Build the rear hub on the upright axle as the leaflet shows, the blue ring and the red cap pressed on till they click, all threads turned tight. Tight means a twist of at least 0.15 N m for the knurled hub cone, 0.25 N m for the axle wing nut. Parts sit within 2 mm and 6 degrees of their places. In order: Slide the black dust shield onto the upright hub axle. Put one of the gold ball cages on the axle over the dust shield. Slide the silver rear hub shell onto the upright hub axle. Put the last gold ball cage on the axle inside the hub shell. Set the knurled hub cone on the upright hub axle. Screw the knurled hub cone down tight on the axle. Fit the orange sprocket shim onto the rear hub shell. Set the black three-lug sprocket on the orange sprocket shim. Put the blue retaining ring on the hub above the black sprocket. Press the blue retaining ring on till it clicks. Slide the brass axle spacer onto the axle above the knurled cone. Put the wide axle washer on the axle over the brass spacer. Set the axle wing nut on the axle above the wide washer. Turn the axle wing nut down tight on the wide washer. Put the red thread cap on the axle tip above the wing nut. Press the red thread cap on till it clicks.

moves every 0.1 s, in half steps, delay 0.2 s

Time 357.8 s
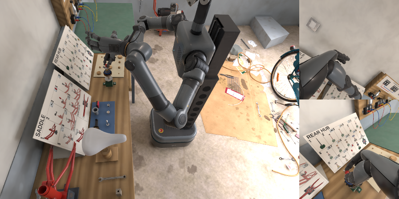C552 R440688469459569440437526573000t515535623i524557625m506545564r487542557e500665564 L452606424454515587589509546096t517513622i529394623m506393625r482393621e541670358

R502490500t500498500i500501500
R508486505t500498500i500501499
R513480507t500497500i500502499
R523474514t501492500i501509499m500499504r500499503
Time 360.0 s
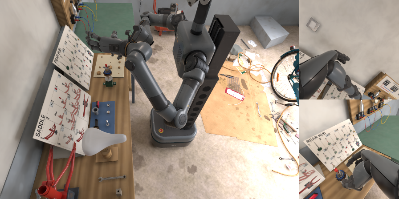C552 R456677478459569440437526573026t516517623i526575625m506544575r487540567e505662573 L452606424454515587589509546096t517513622i529394623m506393625r482393621e541670358

done
